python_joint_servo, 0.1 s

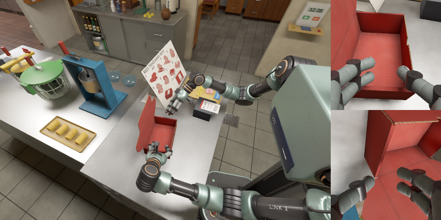R joints 7 26 113 54 -74 -84, 556 -217 120, 55 51 -66, -28 86 44, 30, tips 0 -24 145, 12 23 146, -12 23 146. L joints 27 -6 82 50 -100 15, 550 1 98, 0 -82 -58, -100 1 -1, 30, tips 0 24 145, 12 -23 146, -12 -24 147. Torso joints 737. Base. Camera 451 344 796, 14 -63 -76, -98 -20 -1
right.servo_j([0.120, 0.452, 1.972, 0.935, -1.300, -1.466])
right.gripper.move(0.030)
right.move_thumb(0.000, -0.024, 0.145)
right.move_index(0.012, 0.023, 0.146)
right.move_middle(-0.012, 0.023, 0.146)
left.servo_j([0.463, -0.111, 1.422, 0.872, -1.737, 0.258])
left.gripper.move(0.030)
left.move_thumb(0.000, 0.024, 0.145)
left.move_index(0.012, -0.023, 0.146)
left.move_middle(-0.012, -0.024, 0.147)
torso.move(0.737)
base.move(0.000, 0.000, 0.000)

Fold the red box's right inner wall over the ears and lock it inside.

right.servo_j([0.119, 0.452, 1.973, 0.935, -1.299, -1.466])
left.servo_j([0.442, -0.062, 1.370, 1.069, -1.666, 0.213])
left.gripper.move(0.031)
left.move_thumb(0.000, 0.025, 0.145)
left.move_middle(-0.012, -0.023, 0.146)
